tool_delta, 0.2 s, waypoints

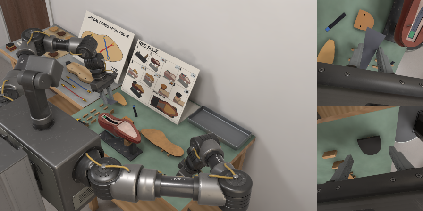R 110 1189 921, -23 95 20, -64 0 -77, 82. L -229 1123 1355, 26 95 -18, -60 1 -80, 31. Camera 2063, 1 65 76, 100 -1 0

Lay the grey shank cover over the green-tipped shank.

R500500500 L543531483498502500469
